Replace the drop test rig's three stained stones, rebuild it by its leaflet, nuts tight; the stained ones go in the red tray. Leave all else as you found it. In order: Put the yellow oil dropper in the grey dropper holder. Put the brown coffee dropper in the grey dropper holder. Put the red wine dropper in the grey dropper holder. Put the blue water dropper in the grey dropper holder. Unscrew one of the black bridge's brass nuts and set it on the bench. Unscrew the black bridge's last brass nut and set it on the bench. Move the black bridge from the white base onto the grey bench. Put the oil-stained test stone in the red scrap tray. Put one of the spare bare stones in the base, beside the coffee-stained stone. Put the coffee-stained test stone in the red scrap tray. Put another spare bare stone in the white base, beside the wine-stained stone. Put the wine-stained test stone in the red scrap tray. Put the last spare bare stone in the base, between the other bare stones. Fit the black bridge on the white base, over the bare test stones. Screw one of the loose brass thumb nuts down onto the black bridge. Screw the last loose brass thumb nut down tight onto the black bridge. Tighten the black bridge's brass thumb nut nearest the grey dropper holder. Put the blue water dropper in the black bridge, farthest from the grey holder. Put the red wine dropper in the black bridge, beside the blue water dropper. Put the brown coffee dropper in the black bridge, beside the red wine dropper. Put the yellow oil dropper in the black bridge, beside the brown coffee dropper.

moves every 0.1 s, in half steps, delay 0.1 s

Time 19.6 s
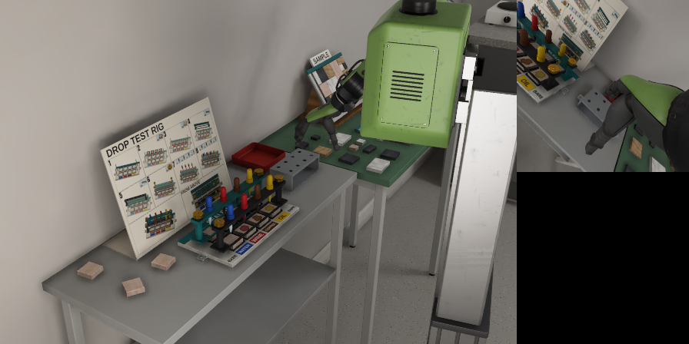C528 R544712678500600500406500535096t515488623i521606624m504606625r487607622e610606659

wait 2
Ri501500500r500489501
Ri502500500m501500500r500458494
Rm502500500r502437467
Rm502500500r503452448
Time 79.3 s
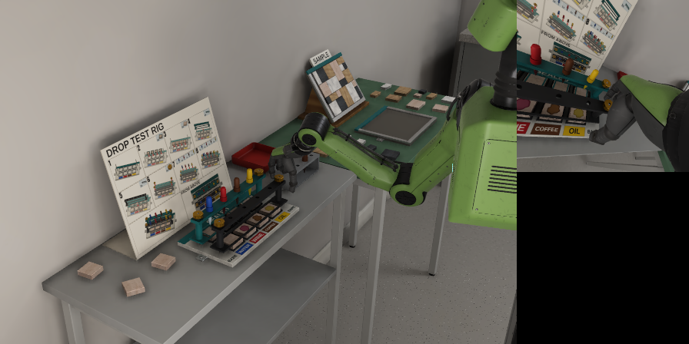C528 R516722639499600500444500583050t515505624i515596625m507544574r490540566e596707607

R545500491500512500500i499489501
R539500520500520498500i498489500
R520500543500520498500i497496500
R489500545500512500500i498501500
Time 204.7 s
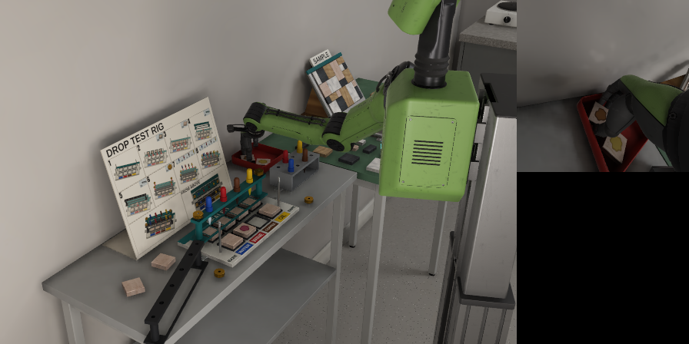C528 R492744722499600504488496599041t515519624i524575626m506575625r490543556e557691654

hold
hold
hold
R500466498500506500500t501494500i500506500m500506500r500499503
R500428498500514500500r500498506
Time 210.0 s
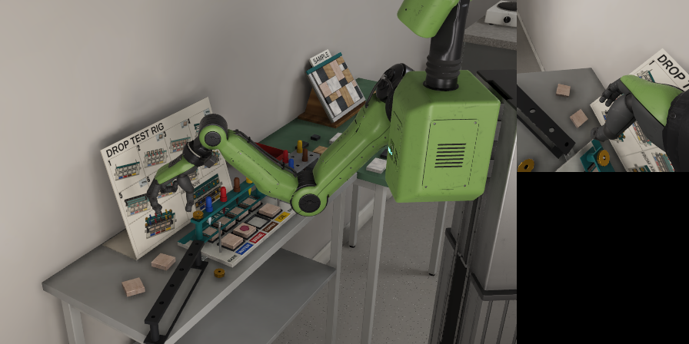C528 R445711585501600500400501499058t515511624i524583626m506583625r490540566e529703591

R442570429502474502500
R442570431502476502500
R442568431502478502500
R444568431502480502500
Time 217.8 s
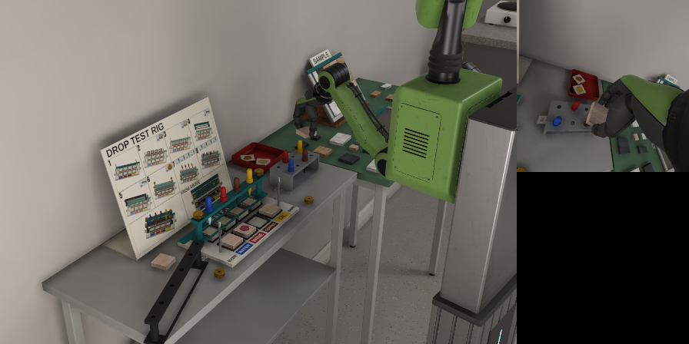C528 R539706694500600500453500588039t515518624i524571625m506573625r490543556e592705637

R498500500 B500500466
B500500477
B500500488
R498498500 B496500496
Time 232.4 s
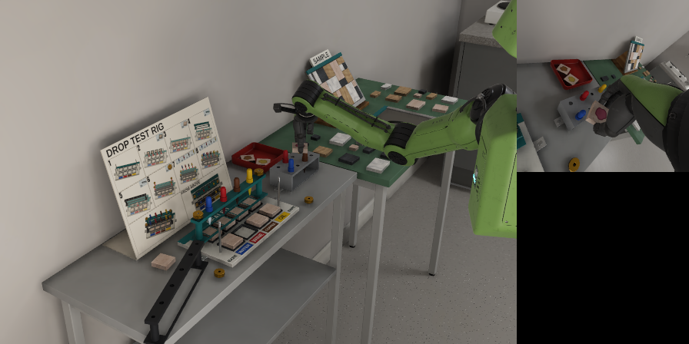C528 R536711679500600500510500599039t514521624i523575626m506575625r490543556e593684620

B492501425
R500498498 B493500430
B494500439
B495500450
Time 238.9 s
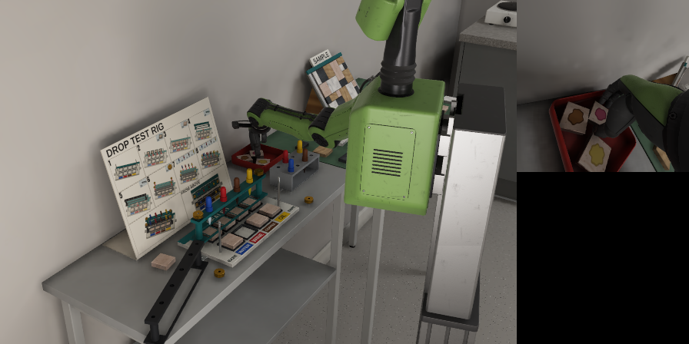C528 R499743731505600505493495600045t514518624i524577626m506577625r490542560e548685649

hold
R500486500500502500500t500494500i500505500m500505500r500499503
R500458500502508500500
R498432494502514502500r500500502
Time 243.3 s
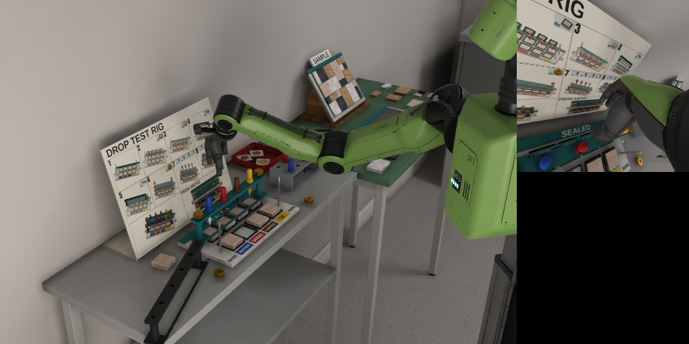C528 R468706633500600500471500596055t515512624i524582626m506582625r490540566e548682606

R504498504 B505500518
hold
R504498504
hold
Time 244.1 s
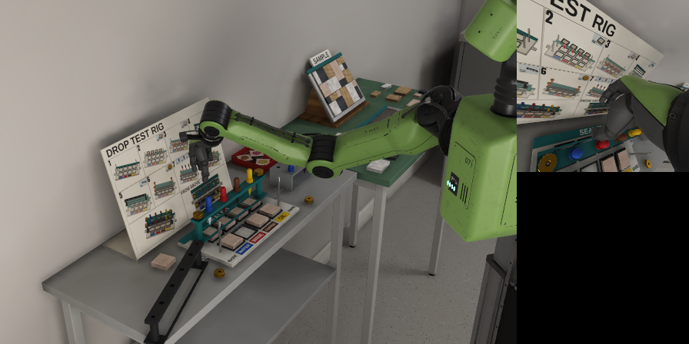C528 R461706626500600500466500594055t515512624i524582626m506582625r490540566e540682600

R489510479500488500500
R476520457500476500500
R468528438500468500500
R466530434500466500500
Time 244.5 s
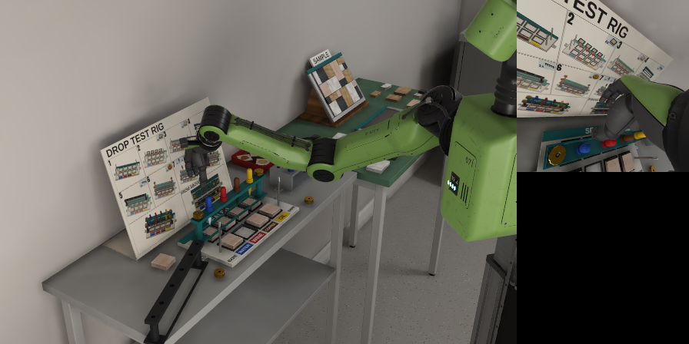C528 R458709621500600500457500590055t515512624i524582626m506582625r490540566e540684598

R462532430500464500500
R460532430500464502500
R458532427500464502500
R458534423500464500500
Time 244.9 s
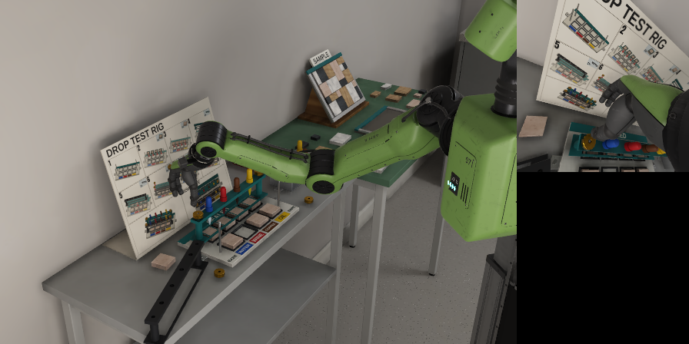C528 R451715607500600500435500576055t515512624i524582626m506582625r490540566e539688591

R456536421500462500500
R457540419500464502500
R460552424500466502500
R464564434500470502500
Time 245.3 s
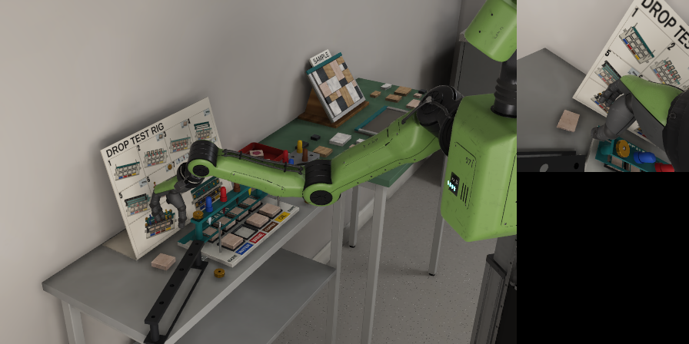C528 R442723591500600499418500557055t515512624i524582626m506582625r490540566e536690582

R477572455500478502500
R487568477500488502500
R496544492500494500500
hold
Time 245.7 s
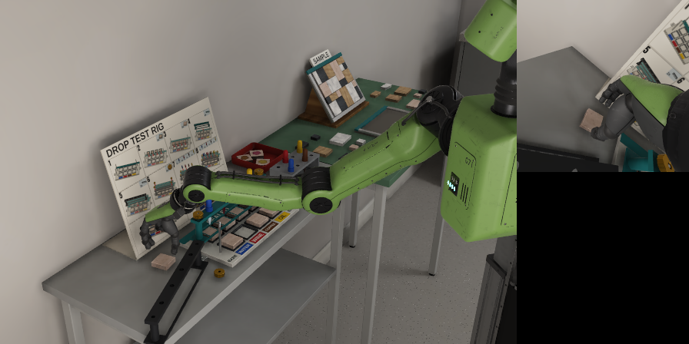C528 R438737583500600499411500545055t515512624i524582626m506582625r490540566e534692575

hold
hold
hold
R500516502
R502532504
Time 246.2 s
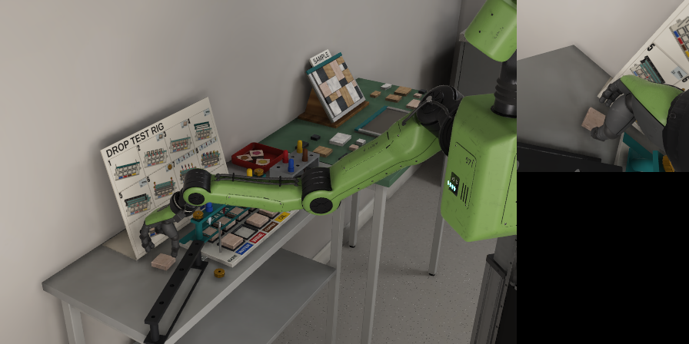C528 R438738583500600499410500544055t515512624i524582626m506582625r490540566e534692574

R502540502498500500500
R500532500
R500518498500498502500
hold
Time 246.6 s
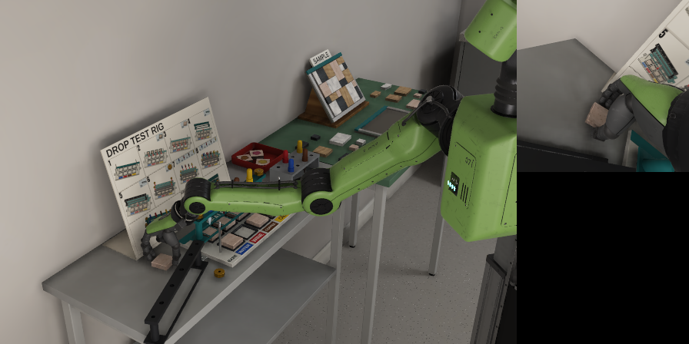C528 R438745583500600498410501544055t515512624i524582626m506582625r490540566e534692573

hold
R500500500
hold
Rt500505500i500496500m500496500
Ri500495500m500495500
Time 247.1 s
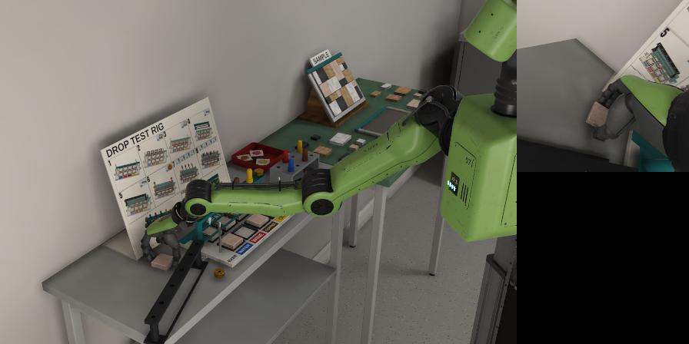C528 R438745583499600498410500543055t515512624i524582626m506582625r490540566e535692573

Rt500505500i500495500m500495500
Rt500504500i500494500m500495500
Rt500504500i500494500m500495500
Rt500504500i500494500m500495500
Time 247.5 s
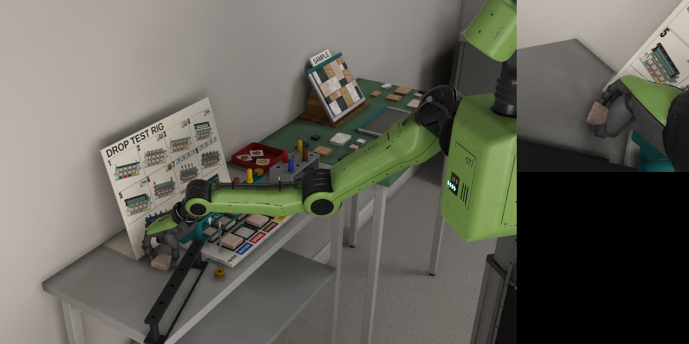C528 R438745583499600498410500543043t515517624i524575626m506575625r490540566e535692573

Rt500501500i500498500m500499500
Rt501508499i500496499m500498499r500500499
Rt502515497i499494498m500495498r500500497
Rt502519496i499492498m500493498
Ri499491498m500493498r500500497
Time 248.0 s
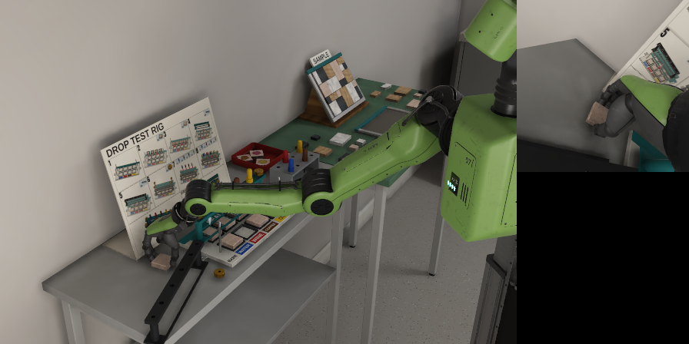C528 R438745583499600498410500543040t515519624i524573625m506573625r490541564e535692573

Ri499489498m500491498r500500497
hold
Rr500501497
hold
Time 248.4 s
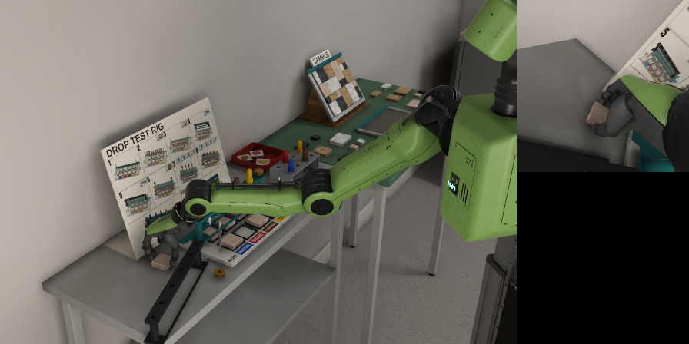C528 R438745583499600498410500543039t515519624i524573625m507573625r490541560e535692573

R500494500
R500470500500504500500i499490498r500501498
R504444500500506500500
R522426503500510500500
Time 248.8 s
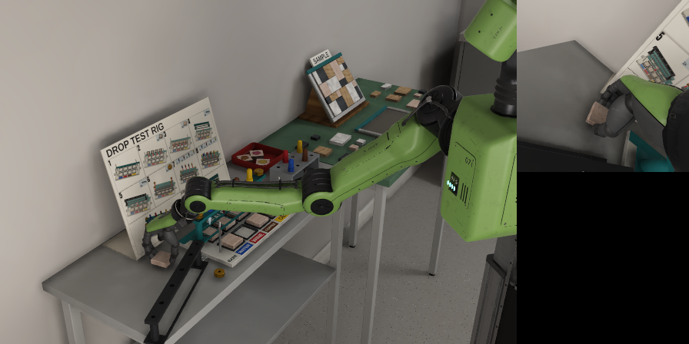C528 R438741583499600498411500545039t515519624i524573625m507573625r490542557e535692574

R546424507500514498500r500501499
R564426510500518498500
R573430512500520498500
R577432512502522498500
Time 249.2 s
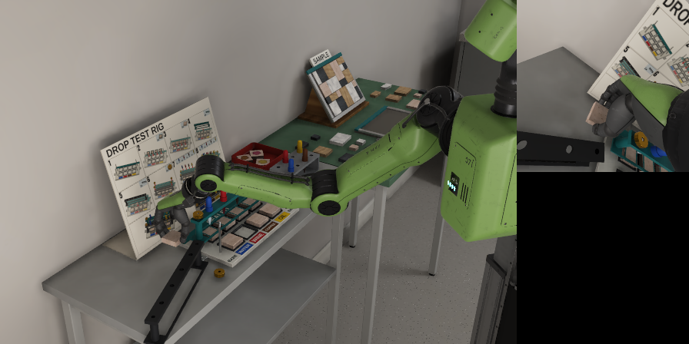C528 R448726585499600499416500554039t515519624i524573625m507573625r490543556e540696579

R578432510502522498500
R568440510500522498500
R554452509500518498500
R532472506500510498500
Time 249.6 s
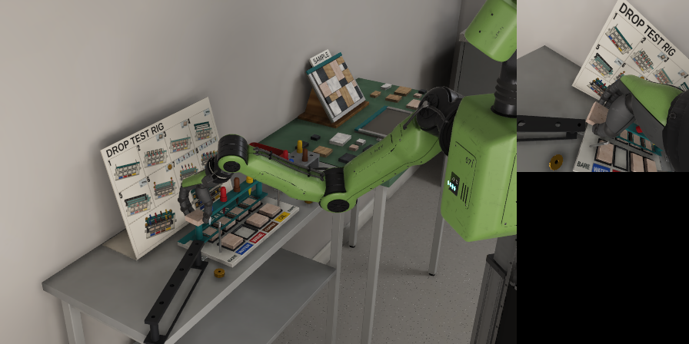C528 R462713587499600500425499566039t515519624i524573625m507573625r490543556e546698586

R512488503500504498500
hold
hold
B499500499
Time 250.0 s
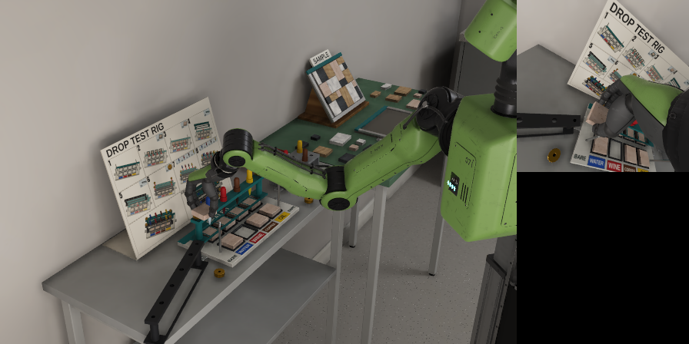C528 R465711588500600500427500568039t515519624i524573625m507573625r490543556e547698588

B490500492
B475500481
B461501470
B455501465
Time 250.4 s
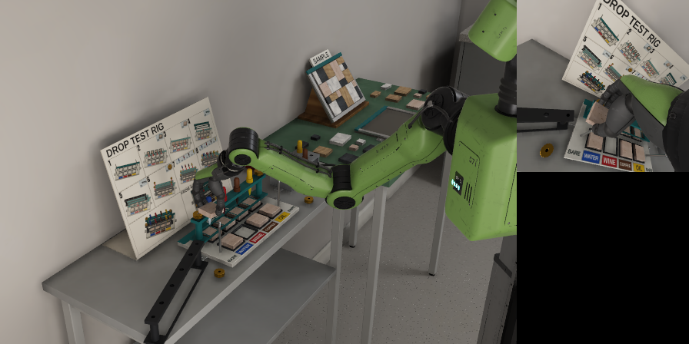C528 R472712593500600500429500570039t515519624i524573625m507573625r490543556e552698590

R510494503 B461501469
R500500498500500500500 B475501480
R488504493
R486506495
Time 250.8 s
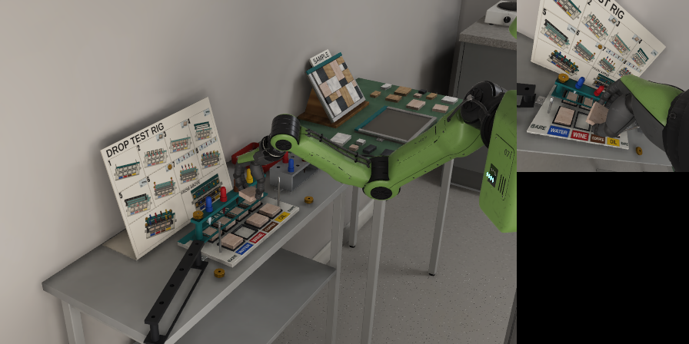C528 R494710608499600500435499576039t515519624i524573625m507573625r490543556e574698599

hold
hold
hold
hold
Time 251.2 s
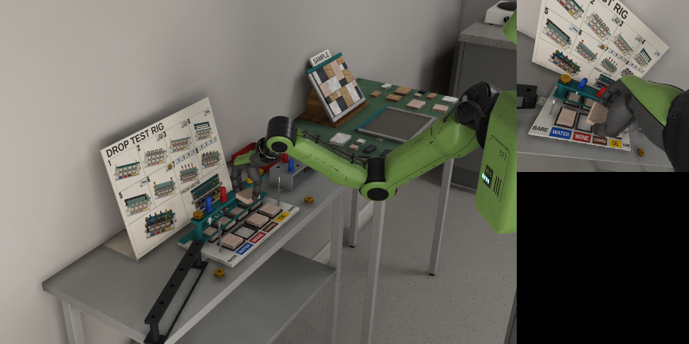C528 R492711607500600500434500576039t515519624i524573625m507573625r490543556e573698599

hold
hold
hold
hold
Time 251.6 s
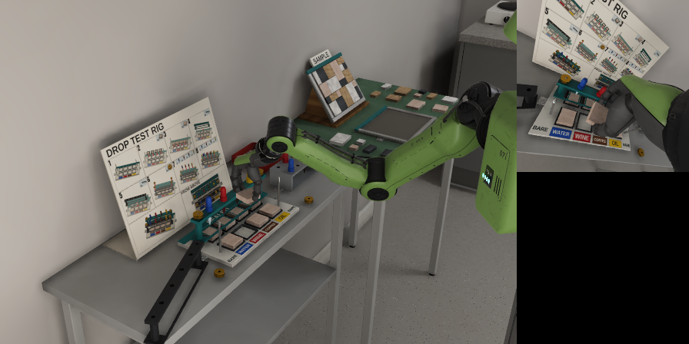C528 R492711607500600500434500575039t515519624i524573625m507573625r490543556e573698599

R502526506504492500500
R501556512508484502500
R503580516512478503500
R503582516512476503500
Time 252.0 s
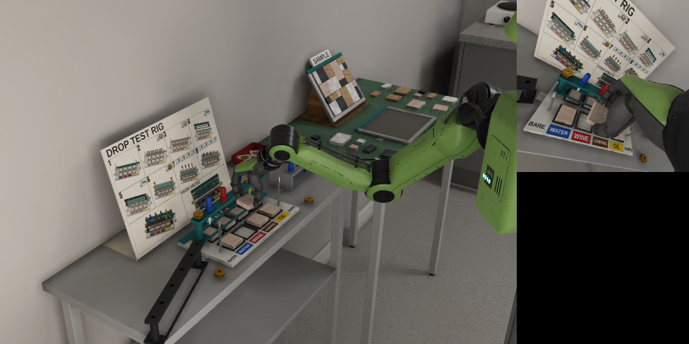C528 R492718609499600504429496571039t515519624i524573625m507573625r490543556e577700600

R499578514510478501500
R495568510506482500500
R492558508504488500500
R492548506502492500500
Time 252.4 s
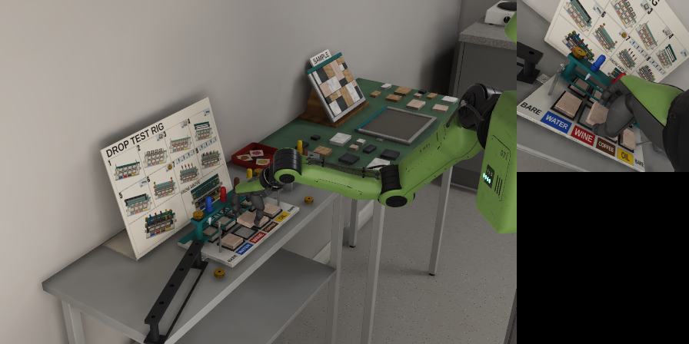C528 R492734612498599510420492559039t515519624i524573625m507573625r490543556e585704601

R494528504500496500500
hold
hold
hold
hold
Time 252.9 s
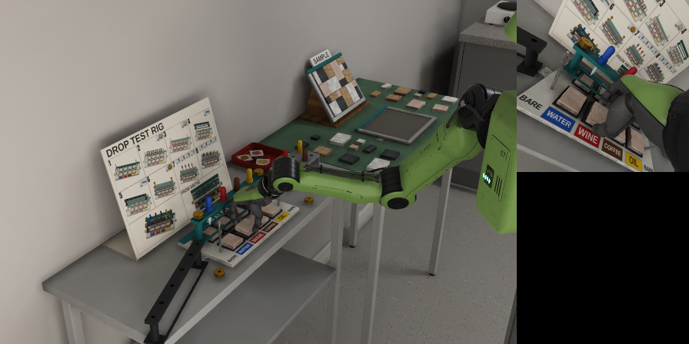C528 R491739613498599510418492557039t515519624i524573625m507573625r490543556e585705600

hold
R496504504498502502500
R492510506
R492512504498502502500
R496510502
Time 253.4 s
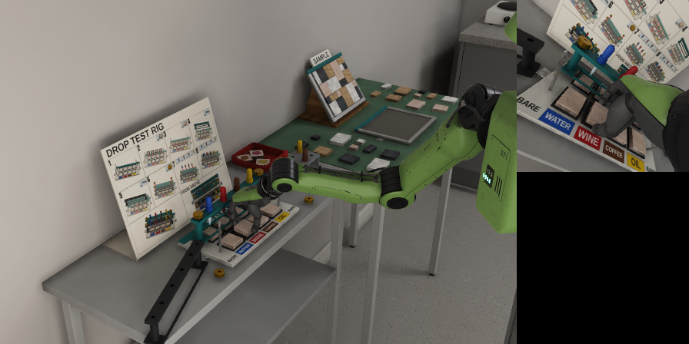C528 R490740614497600509419492558039t515519624i524573625m507573625r490543556e585705600

R500506498
R502502496500498500500
R502500494
R502500494500498500500
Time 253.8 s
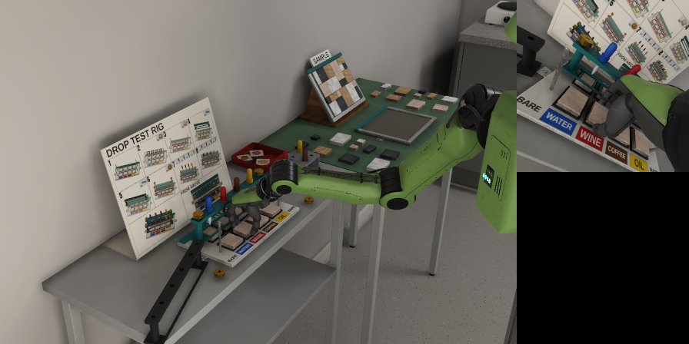C528 R489741613496600509419492558039t515519624i524573625m507573625r490543556e585705599

hold
hold
Rt501513498i499493499m499493498
Rt500504500i500498500m500498500
Rt500499500i500501500m500501500
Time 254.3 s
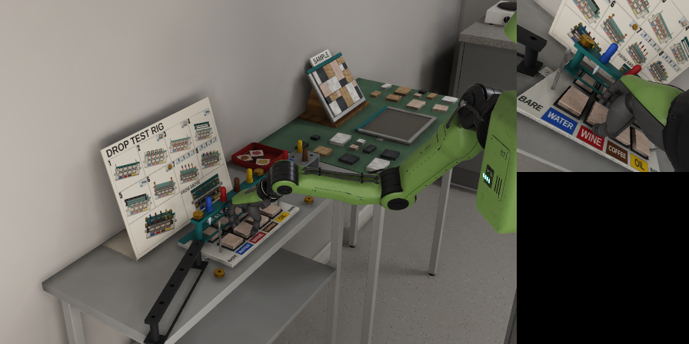C528 R490741613496600509418492557039t515519624i524573626m506573625r490543556e585705599

Rt500498500i500502500m500502500
Rt500497500i500502500m500502500
R500498498t500498500
Rt500499500
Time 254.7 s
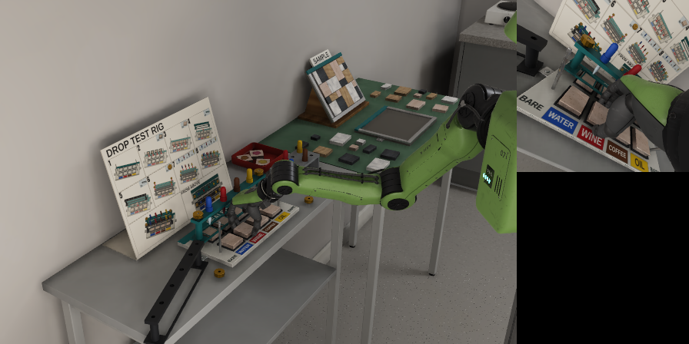C528 R490741613496600509418492557045t515516624i524576626m506576626r490543556e585705599

hold
Rt500501500
hold
hold
R504476498500504500500t501503500i499497500m500498499r500497510
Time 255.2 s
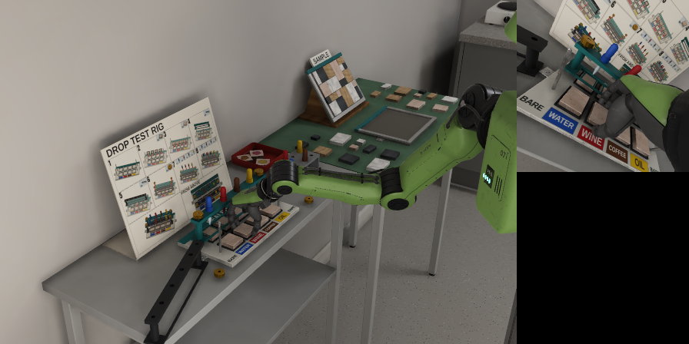C528 R490741613496600509418492557045t515517624i524576626m506577626r490543556e585705599

R508450494500508500500t501508499i499495499m500495498r500497508
R509424488500510502500t501515498i499492499m500492498r500499503
R505416478498508500500t500499500i500501500m500500501r500500503
R489422451494502498500m500503501
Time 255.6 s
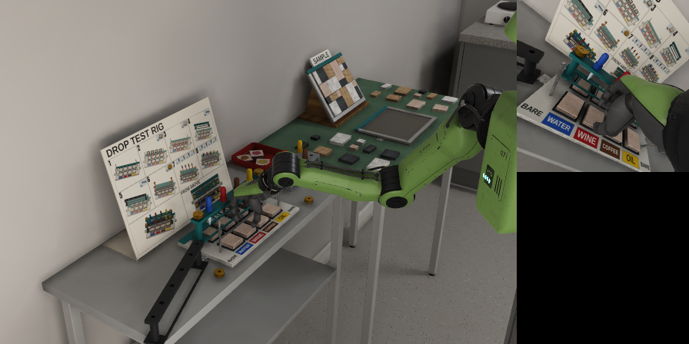C528 R491733611496600508421492561032t516525624i523571625m506572624r490540563e584704600

R474438426490494493500
R470452422488488493500
R474462434490490495500
R486476461494494498500
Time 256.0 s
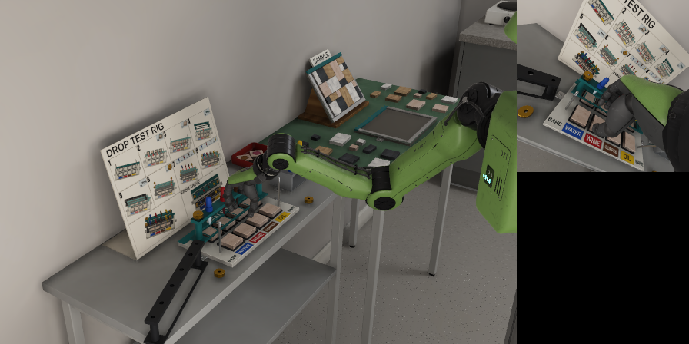C528 R487719599499600503419498559040t515519624i523574625m506574625r490540566e575702593

hold
hold
hold
hold
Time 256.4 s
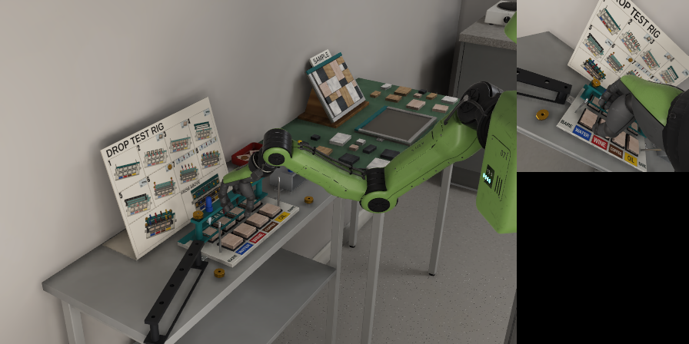C528 R486716594500600500418500557040t515519624i523574625m506574625r490540566e572701590

hold
hold
R500502498
hold
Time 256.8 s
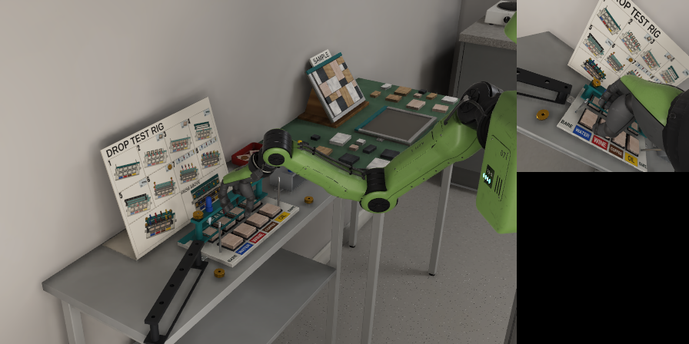C528 R486716594500600500418500557040t515519624i523574625m506574625r490540566e572701590

hold
hold
B501500505
B505500518
R498500498 B510500536
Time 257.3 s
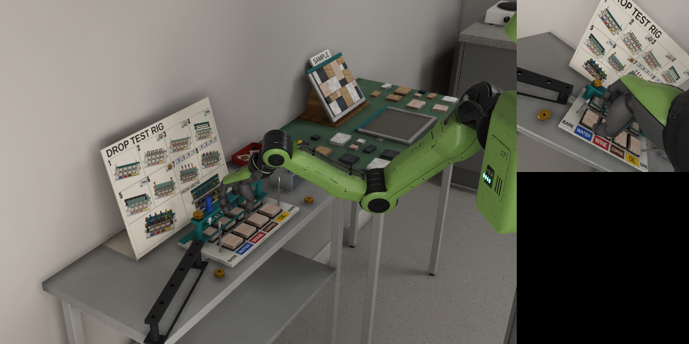C528 R485716593500600500417500556040t515519624i523574625m506574625r490540566e571701590

B514501551
R494502496 B517501558
R498500498500498500500 B517501558
B515501550
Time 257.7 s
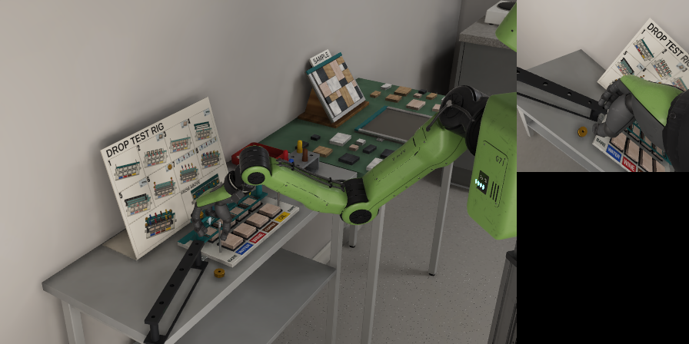C528 R469716565500600500409500542040t515519624i523574625m506574625r490540566e557701577

R502498500500500500500 B510500539
R502498502 B505500523
hold
R504498504
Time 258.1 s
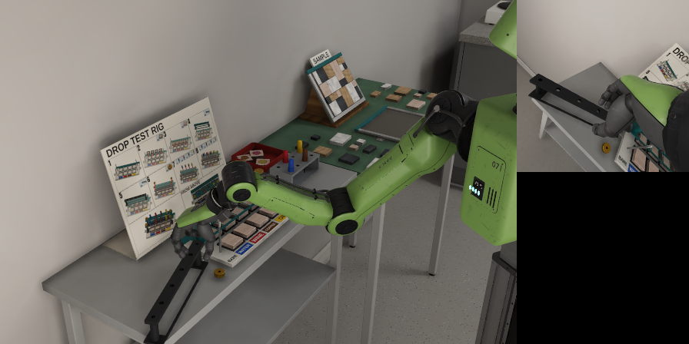C528 R462716548500600500406500534040t515519624i523574625m506574625r490540566e547701567

hold
hold
hold
hold
